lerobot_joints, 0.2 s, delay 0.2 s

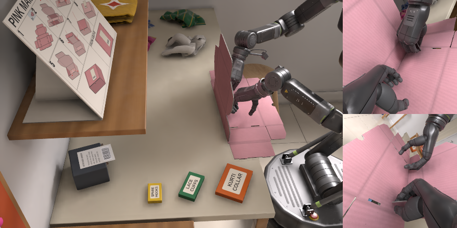R joints 26 28 -38 95 51 -58 -51, 480 -105 818, 35 -6 -93, 22 98 2, 0, tips 14 36 124, 21 49 123, 5 50 124, -12 50 121, -27 50 109. L joints 31 25 -50 103 28 -67 19, 450 52 836, 1 0 -100, -83 56 -1, 44, tips 15 -18 125, 21 -76 125, 4 -77 125, -13 -77 121, -28 -80 109. Torso joints 352. Base. Camera 784 1086 1750, -4 -75 -66, -100 7 -2
{"right_j1.pos": 26.3, "right_j2.pos": 28.0, "right_j3.pos": -38.2, "right_j4.pos": 94.7, "right_j5.pos": 50.8, "right_j6.pos": -57.8, "right_j7.pos": -51.2, "right_grip.pos": 0, "right_thumb_x.pos": 13.9, "right_thumb_y.pos": 36.3, "right_thumb_z.pos": 124.2, "right_index_x.pos": 20.9, "right_index_y.pos": 49.4, "right_index_z.pos": 123.2, "right_middle_x.pos": 4.6, "right_middle_y.pos": 50.0, "right_middle_z.pos": 124.1, "right_ring_x.pos": -12.1, "right_ring_y.pos": 50.1, "right_ring_z.pos": 121.4, "right_little_x.pos": -27.0, "right_little_y.pos": 50.0, "right_little_z.pos": 108.7, "left_j1.pos": 30.7, "left_j2.pos": 25.4, "left_j3.pos": -49.5, "left_j4.pos": 102.7, "left_j5.pos": 28.0, "left_j6.pos": -66.7, "left_j7.pos": 18.6, "left_grip.pos": 46, "left_thumb_x.pos": 14.6, "left_thumb_y.pos": -17.5, "left_thumb_z.pos": 124.6, "left_index_x.pos": 20.9, "left_index_y.pos": -76.4, "left_index_z.pos": 125.3, "left_middle_x.pos": 3.9, "left_middle_y.pos": -76.7, "left_middle_z.pos": 124.9, "left_ring_x.pos": -12.5, "left_ring_y.pos": -77.3, "left_ring_z.pos": 121.3, "left_little_x.pos": -28.0, "left_little_y.pos": -79.8, "left_little_z.pos": 109.3, "t1.pos": 352.4, "forward.pos": 0.0, "left.pos": 0.0, "turn_left.pos": 0.0}

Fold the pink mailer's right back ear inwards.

{"right_j1.pos": 25.8, "right_j2.pos": 27.6, "right_j3.pos": -38.7, "right_j4.pos": 92.7, "right_j5.pos": 50.8, "right_j6.pos": -57.0, "right_j7.pos": -52.3, "right_grip.pos": 0, "right_thumb_x.pos": 16.8, "right_thumb_y.pos": 51.1, "right_thumb_z.pos": 119.8, "right_index_x.pos": 20.7, "right_index_y.pos": 48.4, "right_index_z.pos": 123.1, "right_middle_x.pos": 4.6, "right_middle_y.pos": 48.5, "right_middle_z.pos": 123.4, "right_ring_x.pos": -12.7, "right_ring_y.pos": 49.2, "right_ring_z.pos": 120.4, "right_little_x.pos": -27.2, "right_little_y.pos": 49.8, "right_little_z.pos": 109.0, "left_j1.pos": 26.0, "left_j2.pos": 24.4, "left_j3.pos": -47.8, "left_j4.pos": 113.2, "left_j5.pos": 11.2, "left_j6.pos": -67.8, "left_j7.pos": 29.3, "left_grip.pos": 72, "left_thumb_x.pos": 15.0, "left_thumb_y.pos": -4.7, "left_thumb_z.pos": 124.4, "left_index_x.pos": 20.9, "left_index_y.pos": -88.8, "left_index_z.pos": 125.4, "left_middle_x.pos": 3.9, "left_middle_y.pos": -89.2, "left_middle_z.pos": 124.9, "left_ring_x.pos": -12.6, "left_ring_y.pos": -89.8, "left_ring_z.pos": 121.3, "left_little_x.pos": -27.0, "left_little_y.pos": -87.9, "left_little_z.pos": 109.3, "t1.pos": 351.9, "forward.pos": 0.3, "left.pos": 0.0, "turn_left.pos": 0.0}
